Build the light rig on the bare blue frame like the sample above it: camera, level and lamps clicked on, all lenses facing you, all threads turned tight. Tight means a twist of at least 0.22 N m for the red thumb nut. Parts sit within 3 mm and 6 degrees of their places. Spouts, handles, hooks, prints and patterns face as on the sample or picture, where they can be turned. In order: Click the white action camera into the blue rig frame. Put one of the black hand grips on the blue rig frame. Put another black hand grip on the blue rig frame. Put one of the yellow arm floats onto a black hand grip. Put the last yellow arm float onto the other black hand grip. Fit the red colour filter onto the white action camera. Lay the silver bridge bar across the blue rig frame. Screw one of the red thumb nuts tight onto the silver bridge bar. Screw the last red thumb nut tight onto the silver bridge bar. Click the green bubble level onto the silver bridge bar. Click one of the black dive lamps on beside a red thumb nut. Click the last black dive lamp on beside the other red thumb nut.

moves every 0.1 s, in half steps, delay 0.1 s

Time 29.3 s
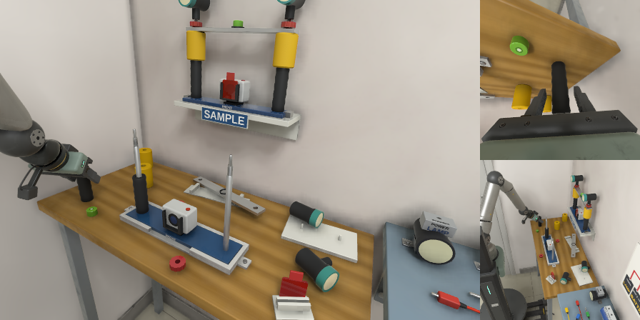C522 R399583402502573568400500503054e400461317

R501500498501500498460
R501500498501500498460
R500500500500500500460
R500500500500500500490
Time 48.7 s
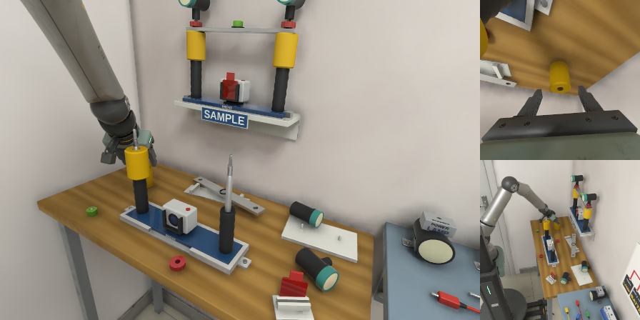C522 R430576418500583556400500500072e432460324

R501538518
R498546522498500499500
R500542520
R499538517
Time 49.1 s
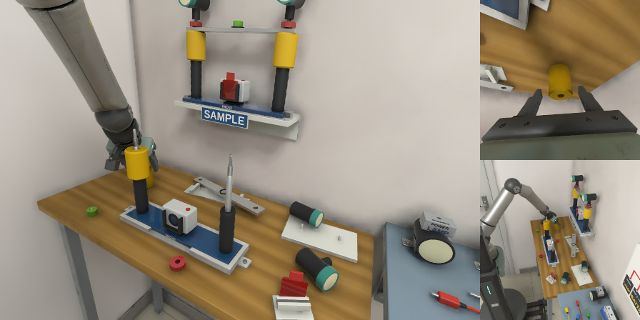C522 R430584422500583556400500500072e431467331

R500532516
R501518508
hold
hold
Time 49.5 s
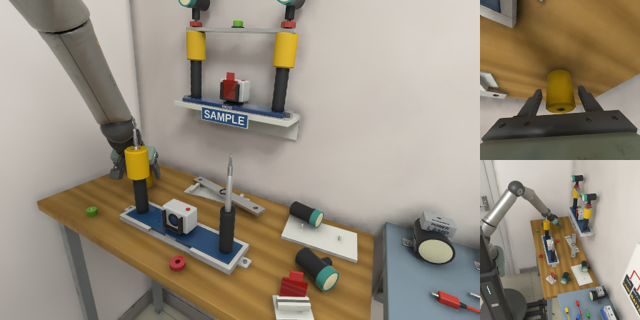C522 R431590425500583556400500500072e430471334

R498500499500500500472
hold
hold
hold
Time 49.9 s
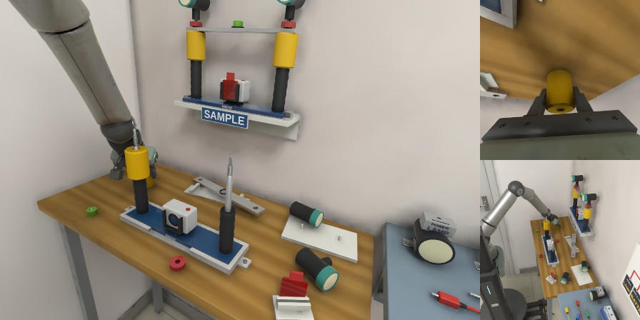C522 R431590424500583556400500500049e430471334

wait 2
R499478502
R502456501
R507440498500504500500
R513434493499510502500
